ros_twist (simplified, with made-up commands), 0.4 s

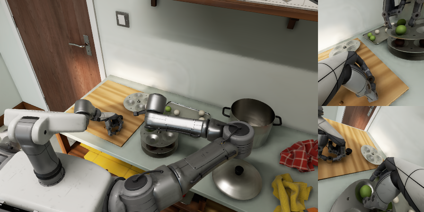R 585 -104 934, 0 0 -100, 90 44 0, 30, tips 13 19 134, 17 83 136, 6 47 80, -11 44 71. L 563 72 840, -14 -30 -94, -91 42 0, 6, tips 17 -35 122, 19 -66 123, 7 -47 71, -11 -45 63. Base. Camera -237 -385 1768, 74 21 -64, 27 -96 -1

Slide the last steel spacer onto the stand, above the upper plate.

right_twist: {linear: {x: 0.118, y: -0.008, z: 0.037}, angular: {x: 0.08, y: 0.06, z: 0.53}}
right_gripper: {position: 0.030}
right_thumb: {thumb_x: 0.000, thumb_y: 0.000, thumb_z: 0.000}
right_index: {index_x: 0.000, index_y: 0.000, index_z: 0.000}
right_middle: {middle_x: 0.000, middle_y: 0.000, middle_z: 0.000}
right_ring: {ring_x: 0.000, ring_y: 0.000, ring_z: 0.000}
left_twist: {linear: {x: 0.000, y: 0.000, z: 0.000}, angular: {x: 0.00, y: 0.00, z: 0.00}}
left_gripper: {position: 0.000}
left_thumb: {thumb_x: 0.000, thumb_y: 0.000, thumb_z: 0.000}
left_index: {index_x: 0.000, index_y: 0.000, index_z: 0.000}
left_middle: {middle_x: 0.000, middle_y: -0.003, middle_z: -0.006}
left_ring: {ring_x: 0.000, ring_y: -0.002, ring_z: -0.006}
cmd_vel: {linear: {x: 0.000, y: 0.000}, angular: {z: 0.000}}
